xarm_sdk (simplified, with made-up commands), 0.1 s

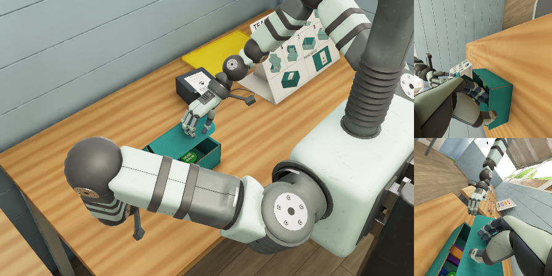R 474 -25 193, 2 24 -97, 19 95 24, 28, tips 13 19 104, 18 59 105, 4 60 105, -11 59 103. L 466 176 121, 59 -13 -80, 20 98 -1, 28, tips 12 -19 105, 17 -60 105, 3 -59 105, -10 -60 102. Base. Camera -121 587 1010, 48 -52 -70, -74 -68 0
right.set_servo_cartesian([474.4, -25.0, 193.2, 166.2, -1.4, 169.0])
right.set_gripper_position(293)
right.move_thumb(12.7, 19.1, 104.4)
right.move_index(17.5, 59.3, 105.3)
right.move_middle(3.5, 59.6, 105.3)
right.move_ring(-11.0, 59.5, 102.5)
left.set_servo_cartesian([466.0, 176.3, 120.6, -178.9, 36.9, 169.3])
left.set_gripper_position(295)
left.move_thumb(12.3, -18.9, 104.5)
left.move_index(17.3, -59.5, 105.0)
left.move_middle(3.1, -59.4, 105.2)
left.move_ring(-10.1, -59.5, 102.4)
base.move(0.0, 0.0, 0.0)

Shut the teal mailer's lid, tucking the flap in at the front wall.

right.set_servo_cartesian([474.8, -24.7, 192.5, 166.3, -1.5, 169.0])
right.set_gripper_position(295)
right.move_thumb(12.3, 18.6, 104.4)
right.move_index(17.4, 59.4, 105.0)
right.move_middle(3.0, 60.1, 105.1)
right.move_ring(-10.9, 60.2, 102.2)
left.set_servo_cartesian([506.8, 182.7, 150.4, -175.8, 25.4, 174.8])
left.move_thumb(12.1, -18.8, 104.9)
left.move_index(17.3, -59.8, 105.0)
left.move_middle(3.5, -59.8, 105.1)
left.move_ring(-10.1, -59.4, 102.3)
base.move(0.0, -0.2, 0.0)
